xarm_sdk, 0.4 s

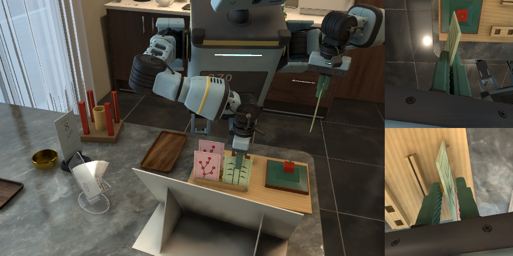R 438 -16 128, -1 -1 -100, 96 -29 0, 22. L 380 230 357, 1 0 -100, -47 -88 0, 2. Base. Camera 1259 -224 783, -84 5 -53, 4 100 3
right.set_servo_cartesian([438.3, -15.8, 128.0, -179.8, 0.4, 73.1])
right.set_gripper_position(167)
left.set_servo_cartesian([379.8, 229.6, 357.3, -179.9, -0.5, -28.3])
left.set_gripper_position(17)
base.move(0.0, 0.0, 0.0)

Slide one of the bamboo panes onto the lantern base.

right.set_servo_cartesian([438.2, -16.0, 128.1, -179.6, 0.2, 73.4])
right.set_gripper_position(0)
left.set_gripper_position(4)
base.move(0.0, -0.1, 0.0)
